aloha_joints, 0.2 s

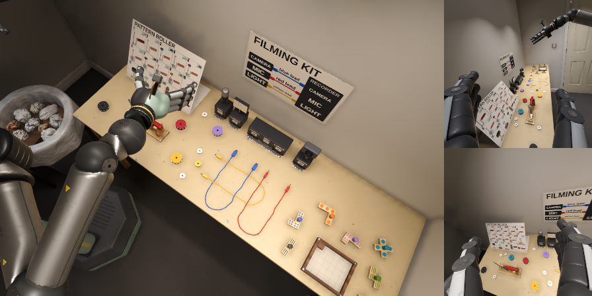R joints 87 133 -58 128 -41 20 -154, 399 -531 602, 92 9 -39, 2 -98 -19, 126, tips 0 -75 145, 23 74 147, 0 74 147, -23 74 147. L joints 42 42 -14 109 -64 30 139, 522 80 538, 6 -100 -7, -97 -4 -25, 126, tips 0 76 145, 23 -74 147, 0 -74 147, -23 -74 147. Torso joints 858. Base. Camera 10 -800 1217, 39 9 -92, 33 -94 4
[0.735, 0.740, -0.252, 1.904, -1.110, 0.528, 2.430, 1.00, 0.000, 0.076, 0.145, 0.023, -0.074, 0.147, 0.000, -0.074, 0.147, -0.023, -0.074, 0.147, 1.520, 2.319, -1.015, 2.237, -0.718, 0.345, -2.694, 1.00, 0.000, -0.075, 0.145, 0.023, 0.074, 0.147, 0.000, 0.074, 0.147, -0.023, 0.074, 0.147, 0.858, 0.000, 0.000, 0.000]

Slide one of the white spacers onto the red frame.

[0.739, 0.737, -0.255, 1.903, -1.110, 0.524, 2.431, 1.00, 0.000, 0.076, 0.145, 0.023, -0.074, 0.147, 0.000, -0.074, 0.147, -0.023, -0.074, 0.147, 1.520, 2.317, -1.019, 2.231, -0.716, 0.347, -2.697, 1.00, 0.000, -0.075, 0.145, 0.023, 0.074, 0.147, 0.000, 0.074, 0.147, -0.023, 0.074, 0.147, 0.858, 0.002, -0.023, -0.010]
